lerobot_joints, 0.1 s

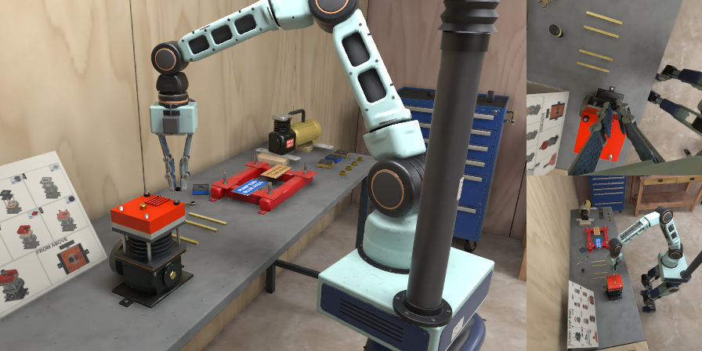R joints 12 28 40 93 -20 67 -100, 510 150 228, 1 -1 -100, -73 -68 0, 12. Torso joints 397. Base. Camera -294 757 605, 62 -70 -34, -74 -67 2
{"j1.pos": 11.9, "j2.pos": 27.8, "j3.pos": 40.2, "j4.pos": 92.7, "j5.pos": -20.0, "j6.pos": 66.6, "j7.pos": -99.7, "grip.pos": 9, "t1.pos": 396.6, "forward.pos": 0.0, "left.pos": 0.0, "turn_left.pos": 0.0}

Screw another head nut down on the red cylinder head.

{"j1.pos": 7.6, "j2.pos": 30.6, "j3.pos": 42.1, "j4.pos": 88.0, "j5.pos": -22.1, "j6.pos": 69.7, "j7.pos": -103.8, "grip.pos": 0, "t1.pos": 396.5, "forward.pos": -0.2, "left.pos": -0.1, "turn_left.pos": 0.0}
